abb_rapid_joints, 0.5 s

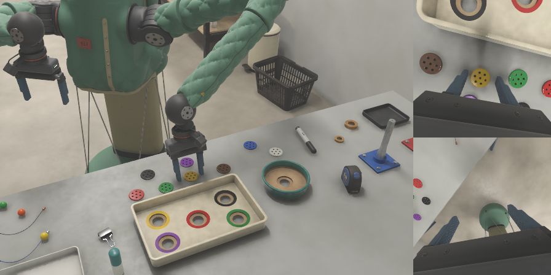R joints 104 23 -83 108 -74 97 -93, 637 73 228, 0 0 -100, 0 -100 0, 110. L joints -27 122 9 122 88 -55 83, 651 497 15, 21 15 -97, 57 -82 0, 62. Torso joints 504. Camera 1531 729 852, -78 -16 -61, -20 98 -1
T_ROB_R: MoveAbsJ [104.5,23.2,-83.2,108.1,-73.7,97.4,-93.2], vmax, fine, tool0;
T_ROB_R: g_MoveTo 110.0;
T_ROB_L: MoveAbsJ [-27.2,122.3,9.3,121.7,87.8,-54.5,82.7], vmax, fine, tool0;
T_ROB_L: g_MoveTo 61.7;
Set_torso [504.5];

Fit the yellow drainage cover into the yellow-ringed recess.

T_ROB_L: MoveAbsJ [-26.8,121.9,9.0,121.5,87.9,-54.6,82.0], vmax, fine, tool0;
T_ROB_L: g_MoveTo 39.7;
